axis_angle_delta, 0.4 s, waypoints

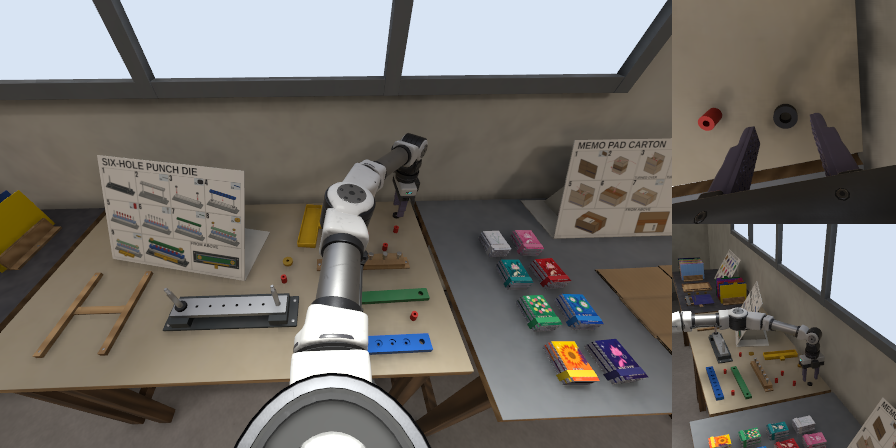R 897 -237 42, 0 0 -100, 100 0 0, 50. Base. Camera 251 -2 613, 71 -2 -71, -3 -100 0

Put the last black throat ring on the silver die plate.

position: 0.3 0.1 -2.8
base: 0.0 0.0 0.0
